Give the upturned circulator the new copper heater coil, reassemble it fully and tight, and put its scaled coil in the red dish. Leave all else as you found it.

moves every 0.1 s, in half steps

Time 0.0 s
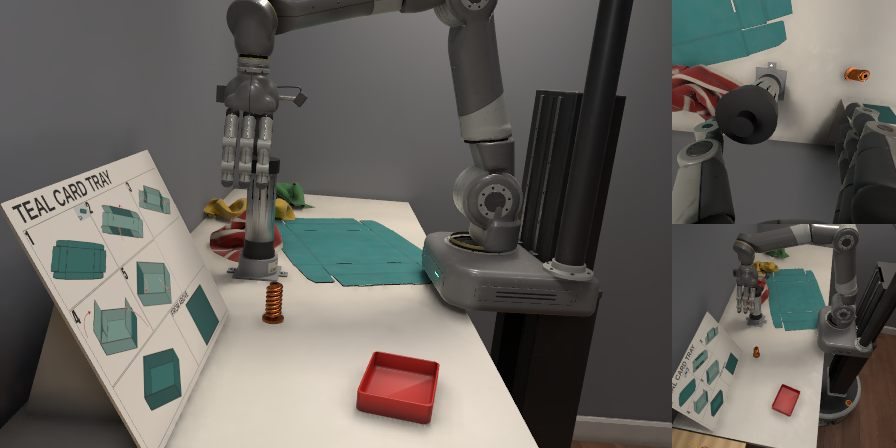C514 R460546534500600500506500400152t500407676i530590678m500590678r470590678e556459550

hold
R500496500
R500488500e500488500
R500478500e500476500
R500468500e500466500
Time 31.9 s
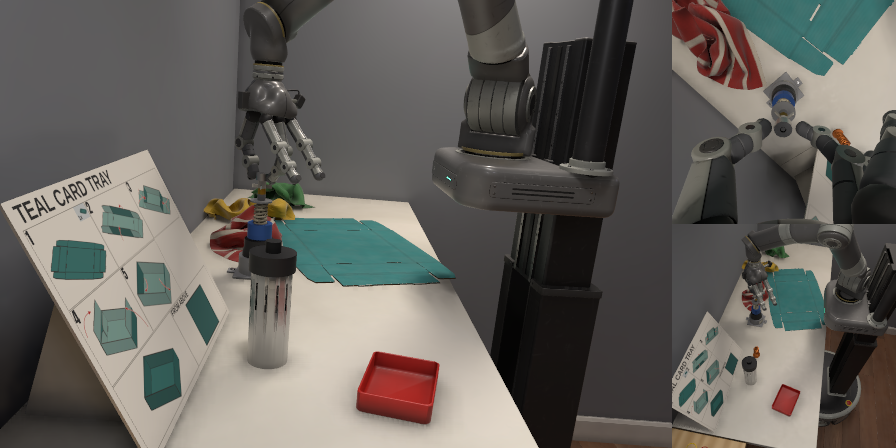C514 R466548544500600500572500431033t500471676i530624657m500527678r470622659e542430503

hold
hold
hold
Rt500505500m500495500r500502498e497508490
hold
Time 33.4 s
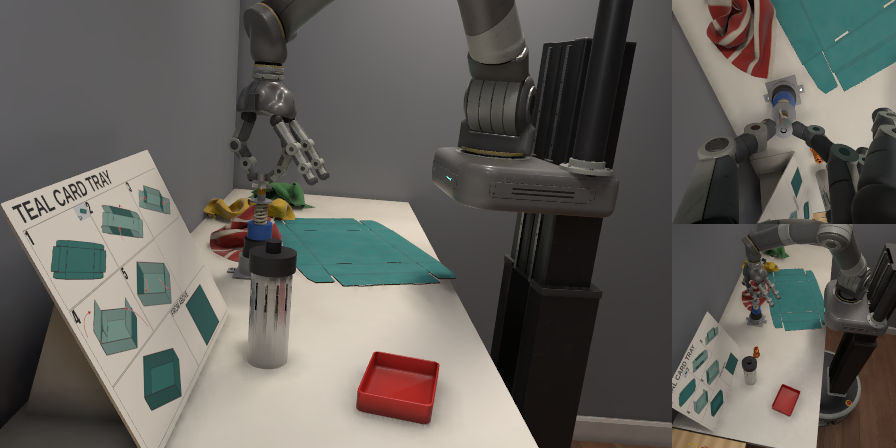C514 R466548544500600500595500468017t500478675i530616664m500518677r470614666e542429505

R500498500500400500500i500492505r500493504e506464564
R500498500500404500500i500492505r500494504
R500498500500404500500i500492505r500495503
R500498500500402500500i500492505r500494503
R500498500500400500500r500496502
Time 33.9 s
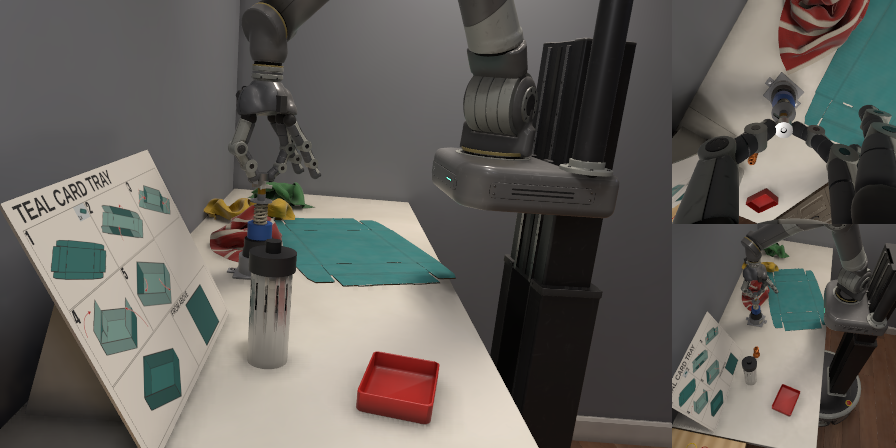C514 R466548544500600500574499568017t500479675i530603673m500518677r470604672e542422521

R500498500498400501500r500496502
R500498500498400501500r500496502
R500498500500400500500
R500498500500400500500
R498498501500400500500r500497501
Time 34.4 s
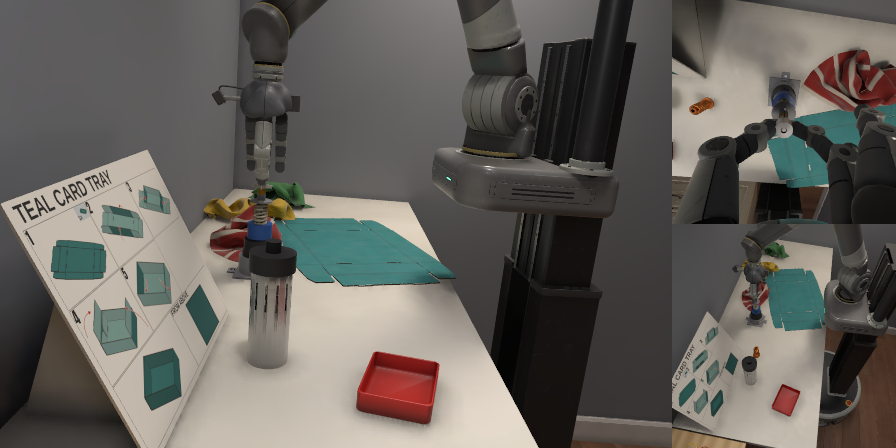C514 R466548544500600501485500599017t500479675i530600675m500519677r470599675e543418531

R498498501498400501500
R500498500497400499500
R499498498499400498500r500498501
R499498498500398500500
R499498498500400500500
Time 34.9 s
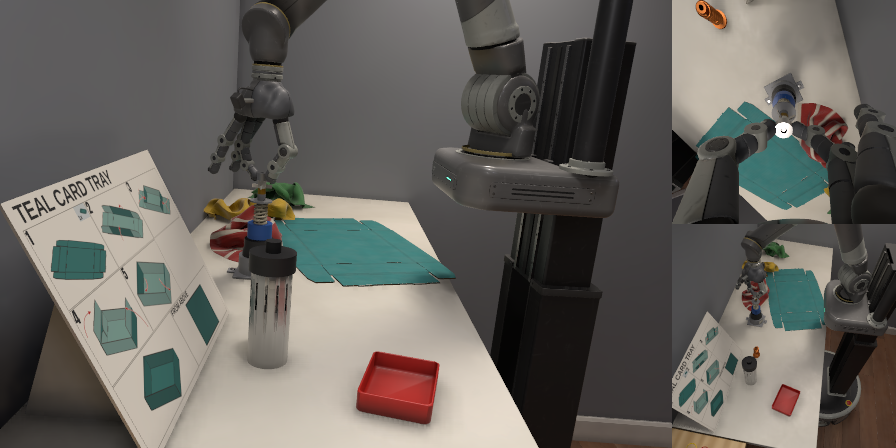C514 R465548544500600500414500551017t500479675i530600675m500518677r470596676e542417538

R499498498500400500500
R499498498500400500500
R499498498500400500500
R499498498499400498500
R499498498499400498500
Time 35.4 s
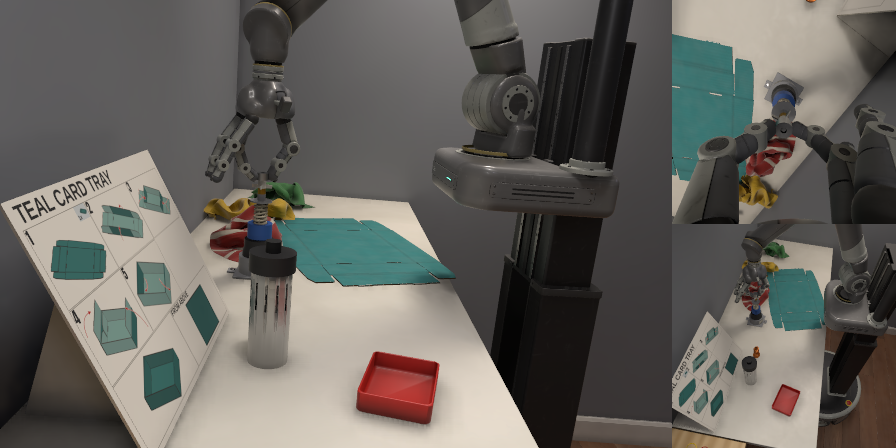C514 R465548544500600500415500448017t500479675i530600675m500518677r470595677e542416543

R499498498500400500500
R501498497500400500500
R501498497500398500500e500498509
R501498497500398500500
R501498497500400500500
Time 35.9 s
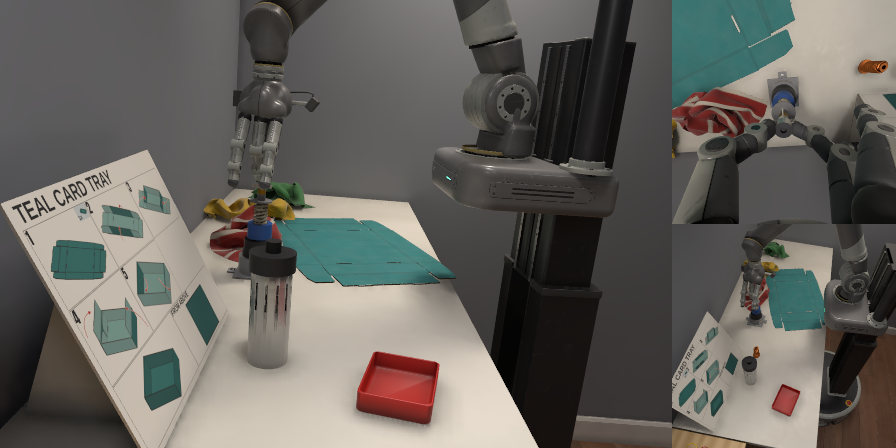C514 R465548544500600500487500401017t500479675i530600675m500518677r470595677e542416547

R502498499500400500500
R502498499502400499500
R502498499502400499500
R502498499500400500500
R500498500500404500500
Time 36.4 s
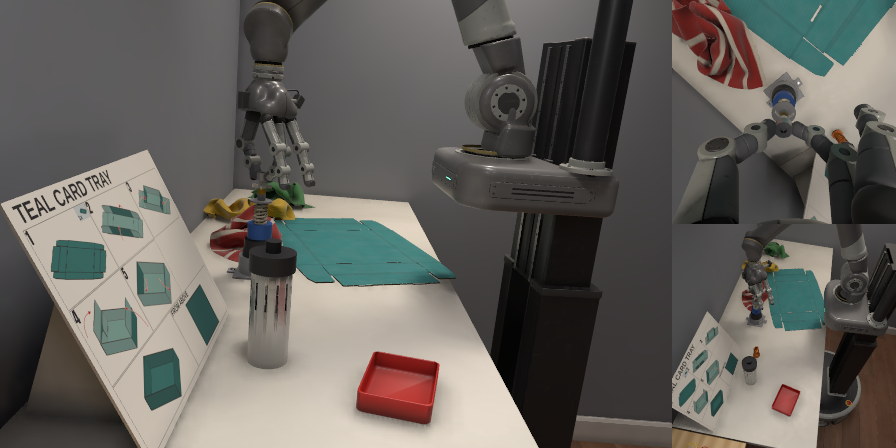C514 R466548544500600500581500441017t500479675i530600675m500518677r470595677e542416552

R500498500500438500500
hold
R502498499500498500500
hold
Rt500523490m500466483
Rt500509497m500486495
Rt500499500m500501500
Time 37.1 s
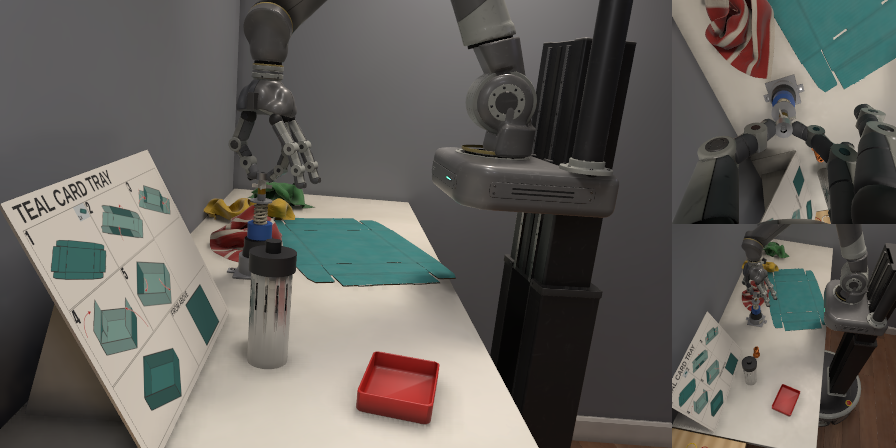C514 R466548544500600500594500466017t500478675i530600675m500519677r470595677e542416553

R500498500500502500500t500498500m500502500
R500500500500506500500t500497500m500503500
R500500500500540500500t500497500m500503500
R500500500500580500500t500497500
R500500500500598500500
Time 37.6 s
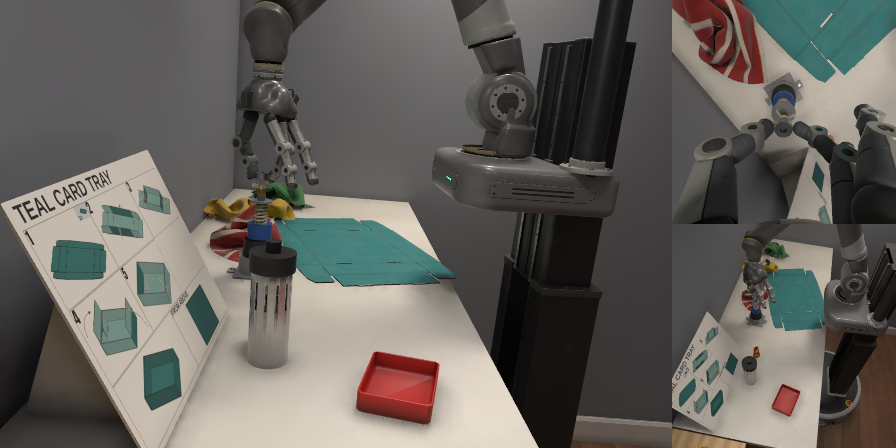C514 R466548544500600500578500438026t500474676i530600675m500523678r470595677e542416552

R500500500500600500500i500509494m500502500r500511494
R500500500500600500500t500499500i500514491m500503500r500517491
R500500500500600500500t500499500i500519487r500520488e502500477
R500500500502600499500t500499500i500516489r500516489
R499500498502600499500i500511491r500513490
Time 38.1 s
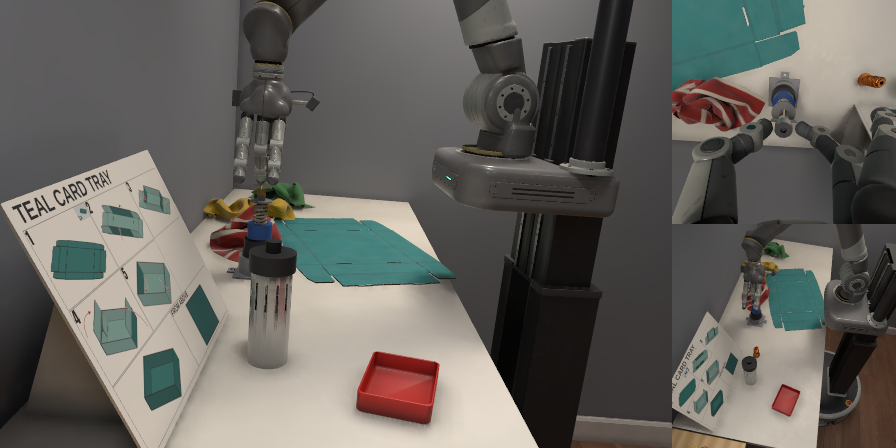C514 R465548544500600500492500400031t500472676i530618663m500526678r470614665e542416547

R500500500500600500500t500499500i500506495r500510492
R501498502500600500500i500504497
R501498502500600500500
R499500498500600500500
R500500500500600500500r500501499
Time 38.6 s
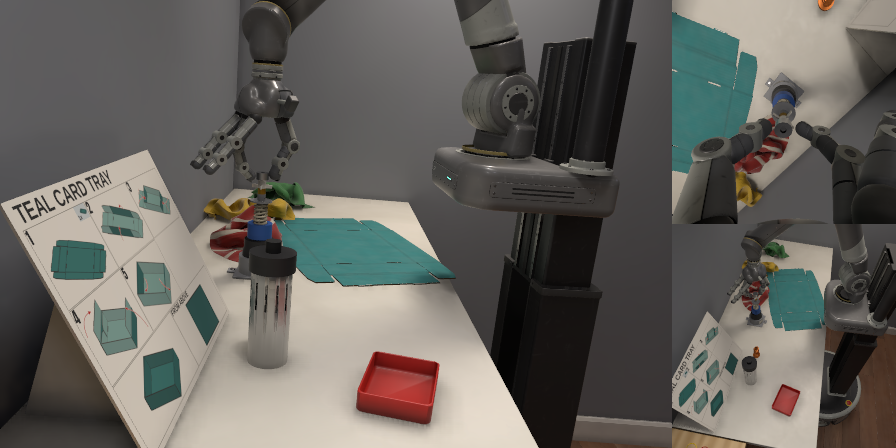C514 R465547544500600500413500451032t500471676i530623658m500526678r470624658e542416543

R500500500500600500500i500502498
R500500500500600500500
R500500500500600500500
R501500502500600500500
R501500502500600500500
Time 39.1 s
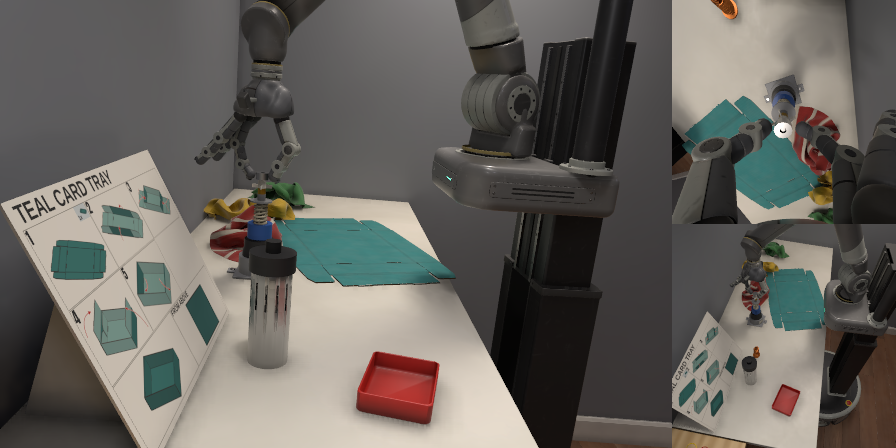C514 R465547544500600500411500546032t500471676i530623659m500526678r470625657e542417538

R502500499500600500500
R502500499501600502500e503504471
R500500500501600502500
R500500500500598500500
R501500502500598500500
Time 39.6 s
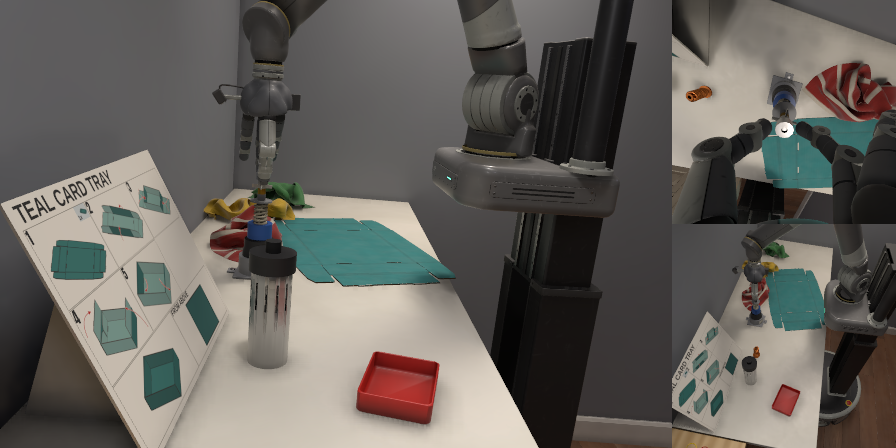C514 R466547544500600500479500598032t500471676i530623659m500526678r470625657e543418531

R500500500500600500500
R502500499500600500500
R500500500500600500500
R500500500500600500500
R500500500502598499500
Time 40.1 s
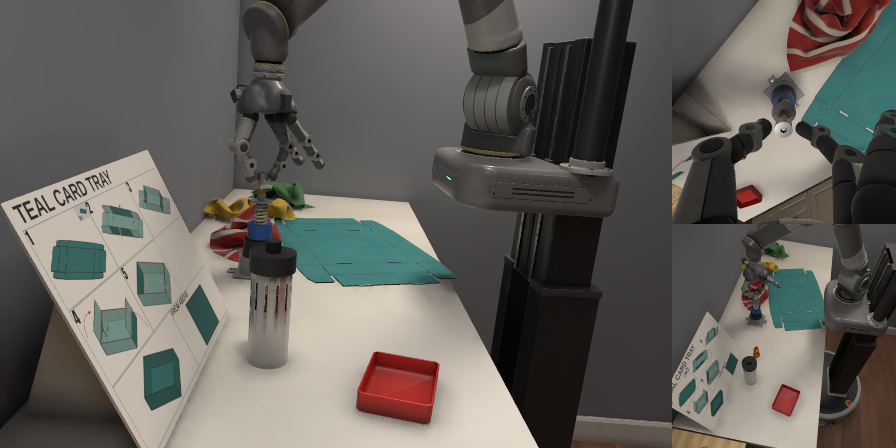C514 R466547544500600500576500564032t500471676i530623659m500526678r470625657e543421522

R500500500502598499500e498522447
R499500498500600500500
R499500498500600500500
R501502502500600500500
R500502500500600500500
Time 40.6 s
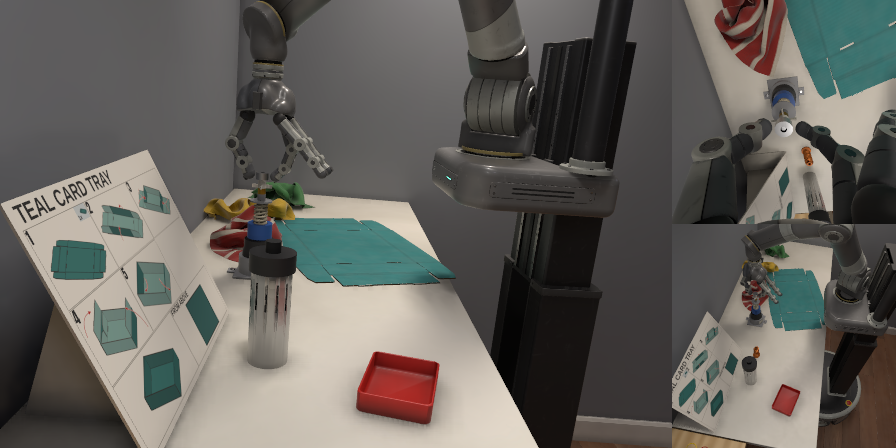C514 R466547544500600500596500472032t500471676i530623659m500526678r470625657e542428507

R500500500500594500500t500503500i500502498m500497500
R500500500500558500500t500505500m500495500
R500500500500520500500e497518477
R501500502t500505500m500495500
R500500500500496500500t500505500m500495500
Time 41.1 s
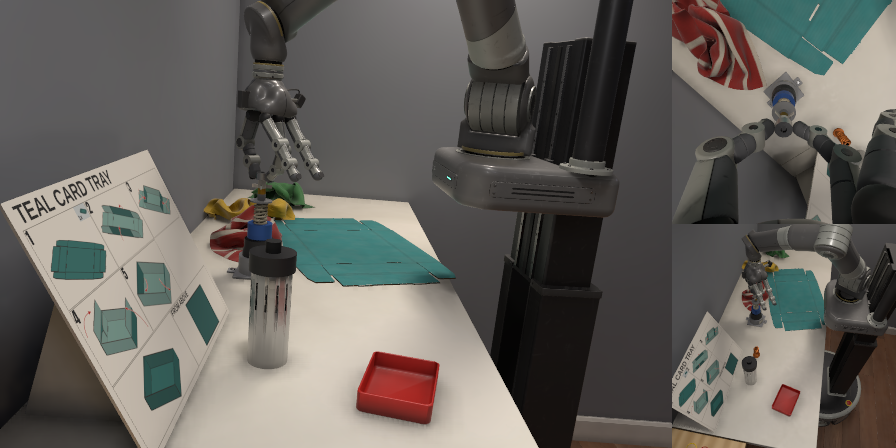C514 R465547544500600500573500432023t500476676i530622659m500522678r470625657e541435497

Rt500499500
Rt500502499i500502498m500497499
Rt500506498i500499500m500490496r500495504
R500500500500494500500t500511496i500496504m500484493r500493506
R500500500500460500500t500512496i500493506m500483493r500493506
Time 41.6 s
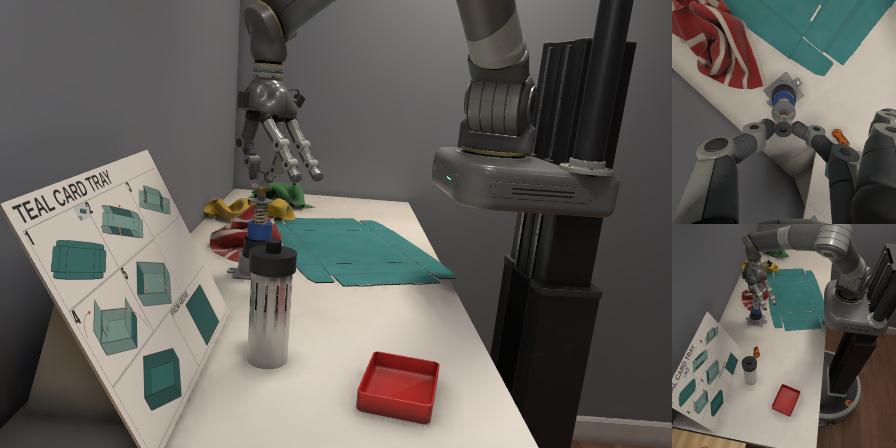C514 R465547544500600500575500434020t500477676i530618663m500519678r470621660e541434498

R501500502500420500500t500512496i500493505r500492506
R501500502500402500500i500493505m500484494r500492506
R500500500500400500500i500493505r500492506
R500498500500400500500i500493505r500492505
R501498502500400500500i500494504r500492505
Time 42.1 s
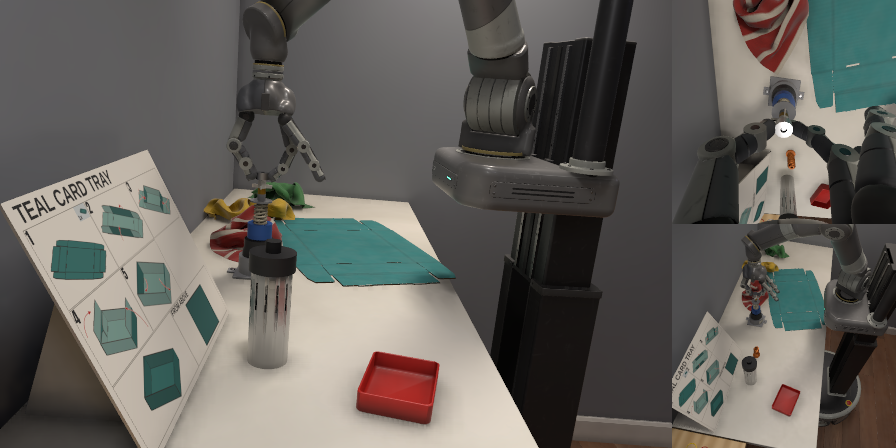C514 R466548544500600500600500507019t500477675i530610669m500519677r470611668e542425513

R501500502500400500500i500498501r500492505
R500500500500400500500i500501499r500492505
R500498500500400500500i500499500r500493504
R498498501500400500500i500497502r500496502
R500500500500402500500
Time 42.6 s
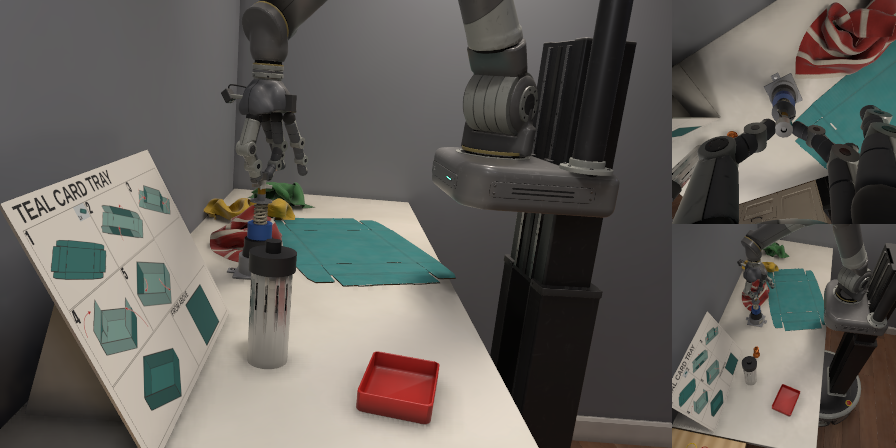C514 R466547544500600500540500592019t500478675i530605672m500519677r470599675e543420525

R500500500500400500500i500496502r500498501
R498498501500400500500i500499500
R498500501500400500500
R498500501497400499500i500498501
R499498498499400498500i500496502r500499500
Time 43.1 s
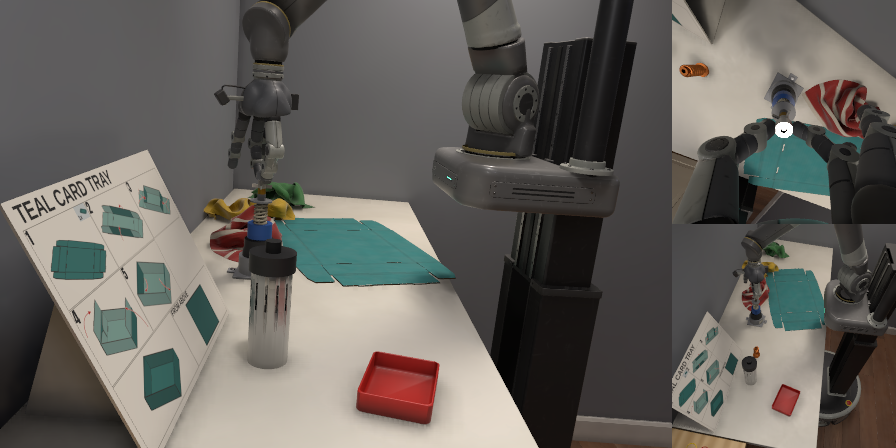C514 R465547544500600500446500584019t500478675i530602673m500519677r470597676e542417534

R499500498500400500500
R499500498500400500500
R499498498500402500500i500497501r500498500
R499500498500402500500
R499500498499400498500
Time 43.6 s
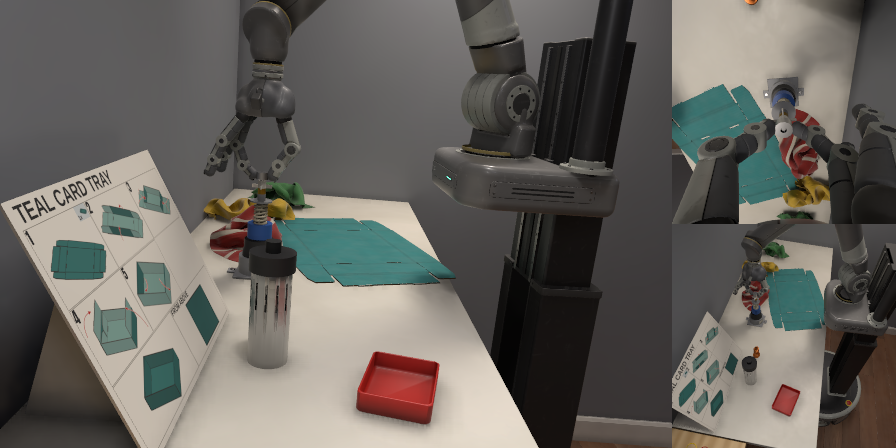C514 R465547544500600500401500513019t500478675i530597675m500519677r470595676e543416540

R499498498499400498500i500498501
R499500498500400500500
R501500497500400500500
R501498497500400500500
R501500497500400500500e500500509
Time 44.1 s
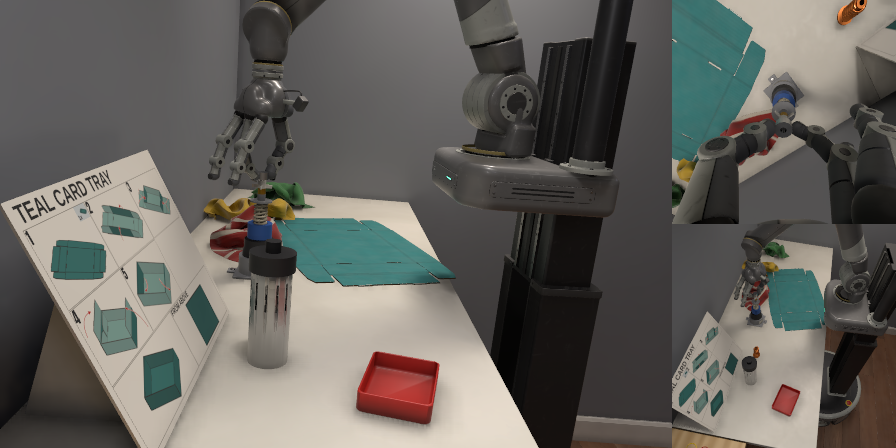C514 R465547544500600500441500419018t500477676i530595676m500519677r470594676e542416545

R502500499500398500500
R502500499499400498500
R502500499499400498500
R502500499500400500500
R502500499500400500500
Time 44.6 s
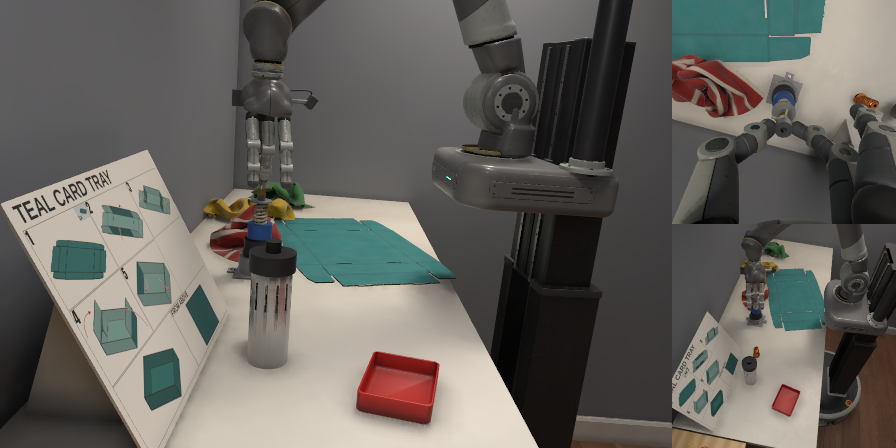C514 R465547544500600500535500406018t500477676i530595676m500519677r470594676e542416549

R502500499500400500500
R500500500500400500500
R500498500500406500500
R500500500500440500500
R500500500500478500500
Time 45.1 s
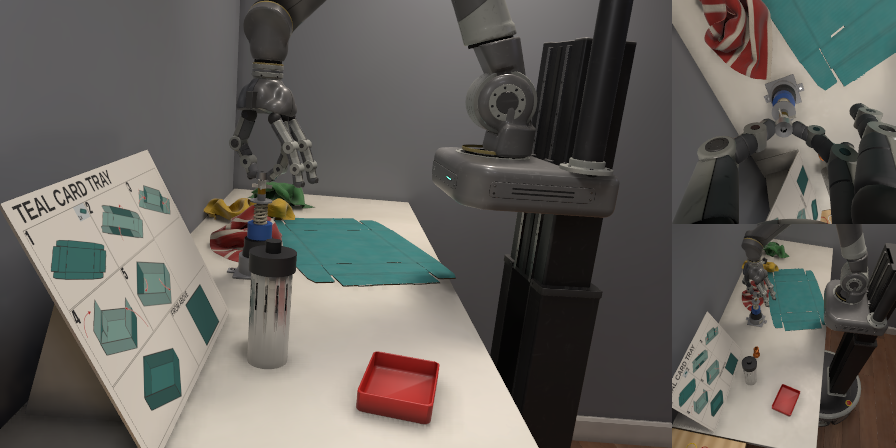C514 R466547544500600500593500464018t500478676i530595676m500519677r470594676e542416553

hold
hold
Rt500509497m500487496
Rt500503499m500495499
R500500500500502500500t500499500m500501500
R500500500500510500500t500498500m500502500
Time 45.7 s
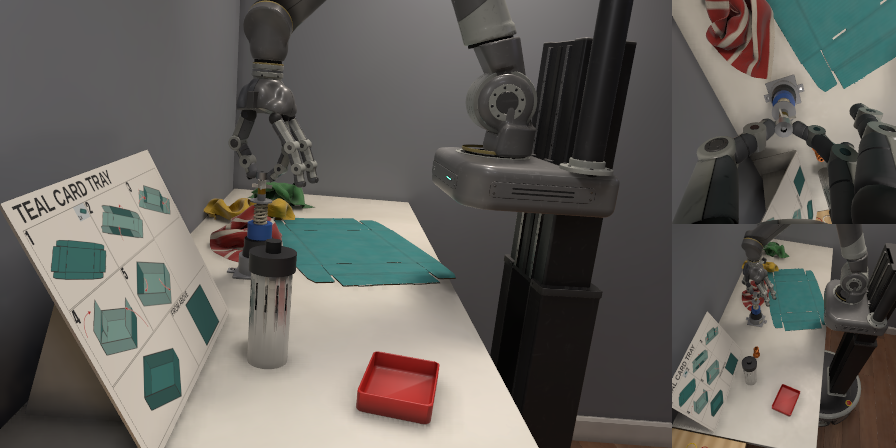C514 R466547544500600500594500465020t500477676i530595676m500520678r470594676e542416553

R500500500500544500500t500497500m500503500
R500500500500582500500t500496500m500504500
R500498500500598500500i500504498r500504498
R500498500500600500500i500516491m500503500r500515493e503500479
R500500500500600500500t500498500i500517491m500502500r500522488
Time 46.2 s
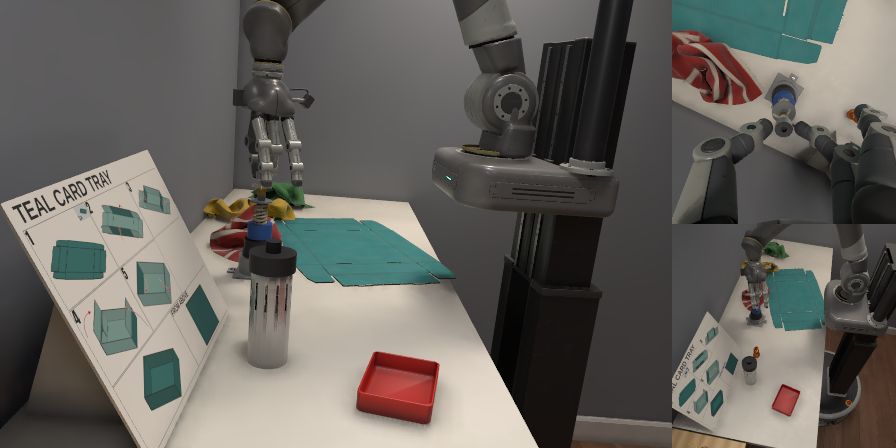C514 R465547544500600500538500407030t500472676i530603672m500525678r470603672e542416549

R501500497500600500500i500516490r500519488
R500500500500602500500i500515489m500501500r500515489
R499500503500602500500i500511491r500510492
R500500500500600500500i500509492r500507494
R500498500500600500500i500505496
